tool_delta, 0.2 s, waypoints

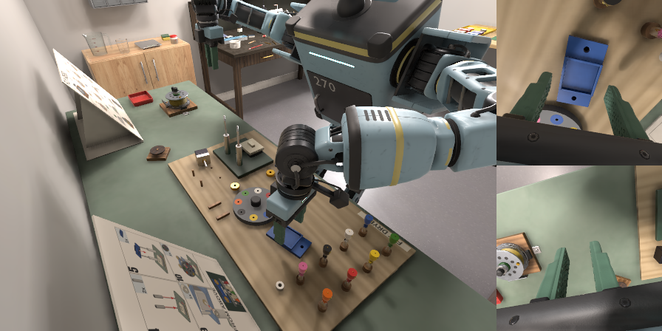R -132 290 902, 0 100 0, 54 0 -84, 26. L 76 464 341, 1 100 0, -66 1 -75, 63. Base. Camera 522, -2 64 77, 100 3 0

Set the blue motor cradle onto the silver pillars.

R500500500500500500500 L501500509 B500500500
